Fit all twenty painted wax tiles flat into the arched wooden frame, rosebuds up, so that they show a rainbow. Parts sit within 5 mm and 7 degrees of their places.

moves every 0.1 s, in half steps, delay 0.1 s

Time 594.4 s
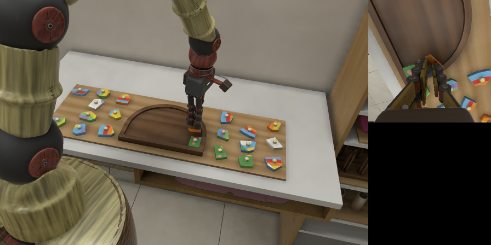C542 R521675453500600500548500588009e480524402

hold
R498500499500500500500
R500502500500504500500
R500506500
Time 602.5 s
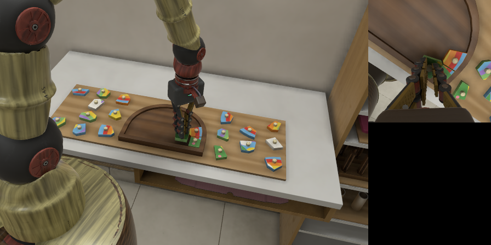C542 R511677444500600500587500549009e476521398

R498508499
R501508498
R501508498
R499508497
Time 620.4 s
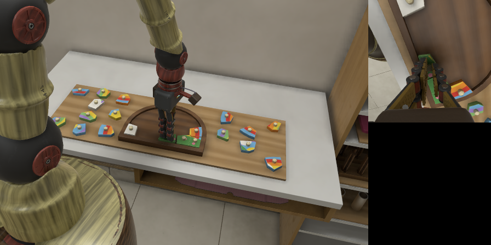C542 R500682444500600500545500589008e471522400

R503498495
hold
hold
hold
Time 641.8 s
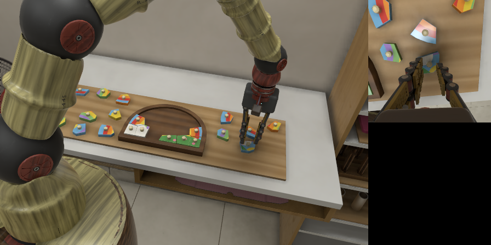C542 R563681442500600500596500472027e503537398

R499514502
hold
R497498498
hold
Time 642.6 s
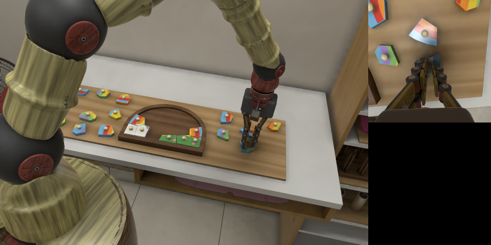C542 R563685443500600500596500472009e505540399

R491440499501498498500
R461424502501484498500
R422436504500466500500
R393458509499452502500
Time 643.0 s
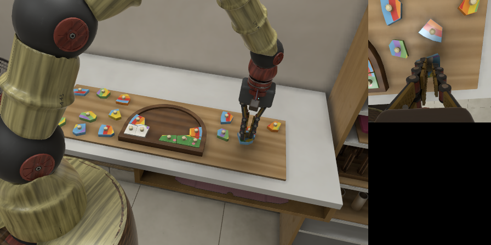C542 R558674443501600500598499480009e500533397

R378480511499444502500
R373494511499442502500
R374496509499442502500
R374498509501440503500
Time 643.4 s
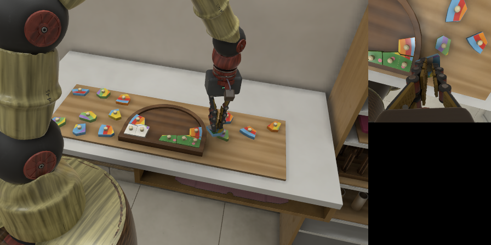C542 R533670446501600500598499520009e485523395

R373498511501440503500
R373500508501440503500
R374504509501440503500
R391510508501442503500
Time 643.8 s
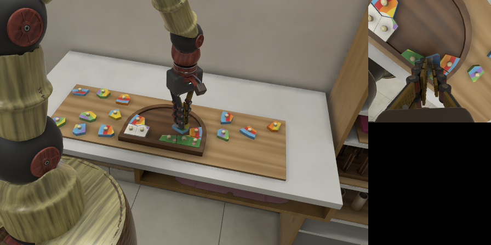C542 R507671448501600500581499559009e472518395

R411514506499444502500
R439518504501454503500
R461518502501466503500
R482512498501482503500
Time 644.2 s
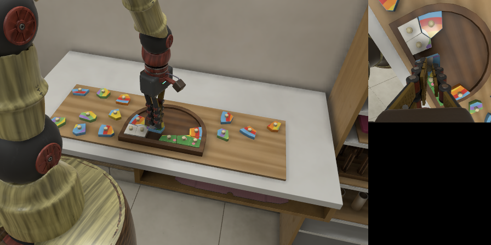C542 R489674450501600500554500584009e463518397

hold
hold
hold
hold
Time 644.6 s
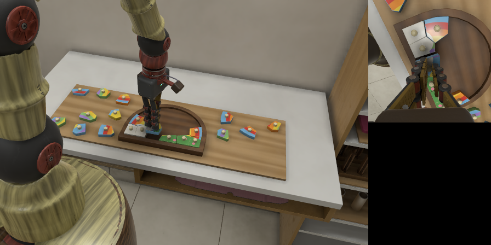C542 R488675450500600500550500587009e463519398

R504498498
hold
hold
hold
R501500498
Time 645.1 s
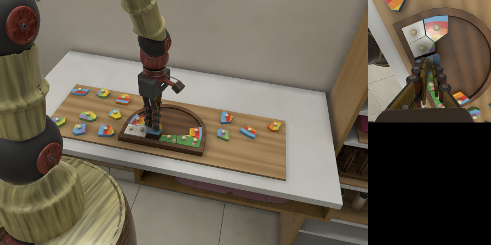C542 R489676450500600500550500587009e463519398

R501504498500502500500
R502508497
R500508496500502500500
R499508497
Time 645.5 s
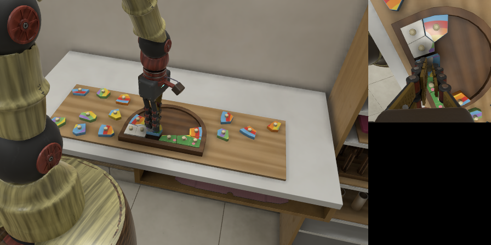C542 R489677450500600500550500586009e464519399

R501508498
R501510498
R501510498
R501508498
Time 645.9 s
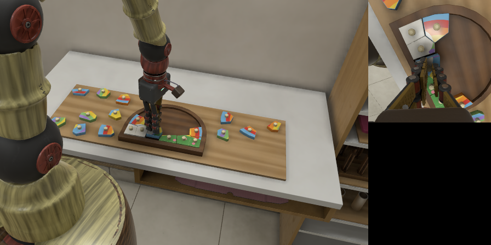C542 R489680450500600500551500586009e465521401

R499506497
R498504492
R497502489501502498510
R497500489501502498509
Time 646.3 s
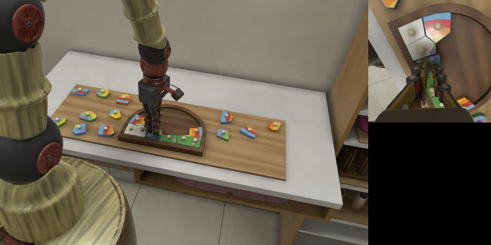C542 R489682449500600500551500586009e465522402

R499498494500500500500
hold
hold
hold
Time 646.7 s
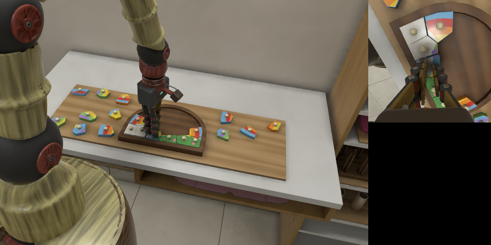C542 R488682448500600500551500586014e465522402

hold
hold
R499476497
R496458500500498500509
R472454518502492501500
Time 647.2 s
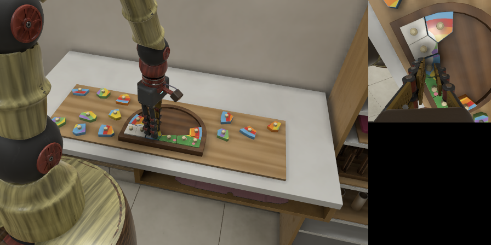C542 R488681448500600500551500586018e464521401

R444466538500486500500
R425478557500482500500
R417490562500482500500
R414498562499482502500
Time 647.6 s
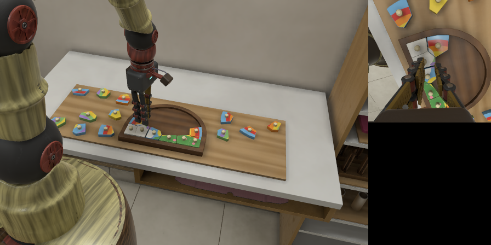C542 R478673456501600500543499590023e457518400

R415502561501482503500
R424510554501482503500
R435518544502482501500
R454524533502482501500
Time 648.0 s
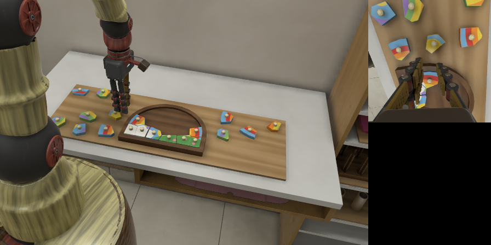C542 R461674469501600499531500595027e449521408

R472524518501482503500
R489514507
hold
hold
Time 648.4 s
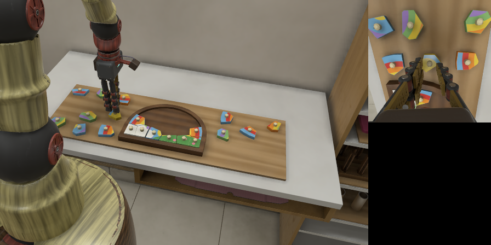C542 R453679474501600499521501598027e447525413

hold
R501516498502498501500
R501532498502498501473
R499530497
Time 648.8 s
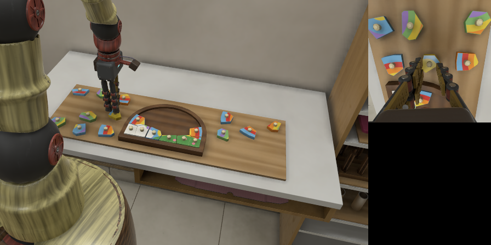C542 R453680474500600500520500598027e447525414

R499512497
R500502496
R500498496
hold
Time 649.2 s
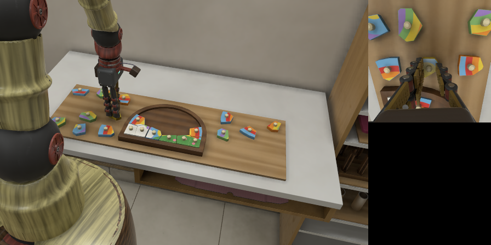C542 R453685474500600500520500598021e447528416

hold
hold
hold
R502468497
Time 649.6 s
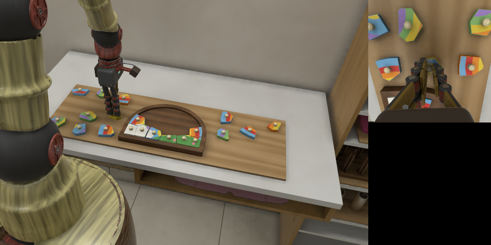C542 R453685474500600500520500598010e447528417

R505440496500502500500
R518432490500516500500
R536446480500534500500
R552462476500554500500
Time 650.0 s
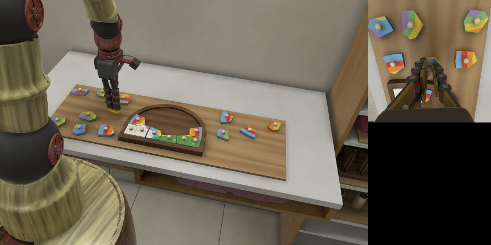C542 R455676473500600501524499597009e447522411

R559474473498568499500
R561486470498574499500
R564492469498576499500
R564496469500576500500
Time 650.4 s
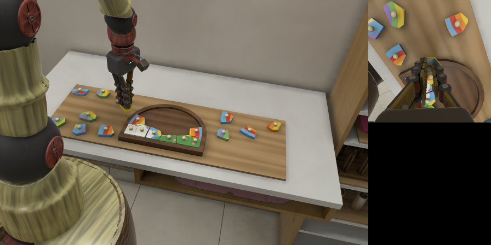C542 R466670468500600500565500576009e452519405

R564496469500576500500
R562498468499578497500
R562498468499578497500
R562500468498576499500
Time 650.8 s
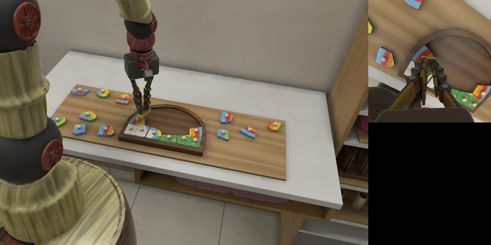C542 R480670462499600501596500529009e458518401

R564502469500576500500
R563508471499570497500
R560512471499562497500
R545516476498546499500
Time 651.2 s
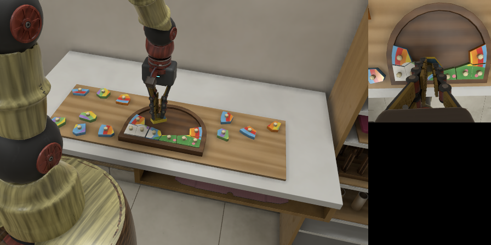C542 R493672456500600500597501475009e465519399

R532518482500532500500
R515510491501516498500
R505500496
hold
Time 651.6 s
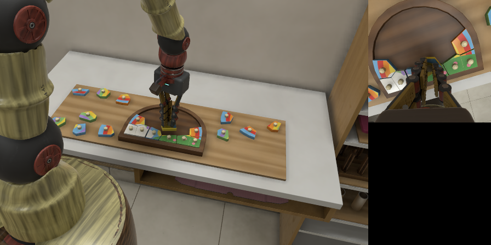C542 R500675452500600500587501451009e469521400

hold
hold
R501502498500502500500
R501508498
